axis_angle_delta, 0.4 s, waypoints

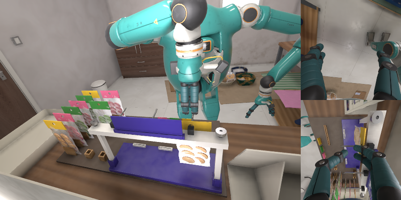R 555 -152 1043, 0 -1 -100, 97 -25 0, 13, tips 0 -16 145, 12 14 147, -12 14 146. L 117 364 589, 0 0 -100, -1 -100 0, 126, tips 0 75 145, 12 -74 147, -12 -74 147. Base. Camera 908 -218 1298, -85 -10 -52, -1 98 -18

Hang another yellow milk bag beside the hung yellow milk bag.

right position: -4.5 -15.3 0.4; rotation: 0.07 -1.00 -0.03 1.2; gripper: 1.5; thumb: 0.0 -0.1 0.0; index: 0.0 0.1 0.0; middle: 0.0 0.0 0.0
left position: 0.0 0.0 0.0
base: 0.0 0.0 0.0
